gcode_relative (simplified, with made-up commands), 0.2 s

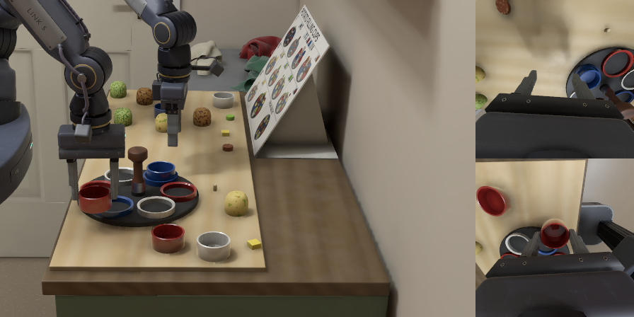R 359 -281 85, 0 0 -100, -100 -7 0, 57. L 494 -3 89, 0 0 -100, -6 -100 0, 72. Base. Camera 531 -1518 682, 6 92 -39, 100 -5 3

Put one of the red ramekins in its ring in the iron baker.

T1 G91 G1 X-13.0 Y43.4 Z8.0 A0.2 B0.2 C5.2 S52.4
T2 G91 G1 X13.3 Y45.8 Z2.6 A-0.1 B0.0 C2.9 S72.2
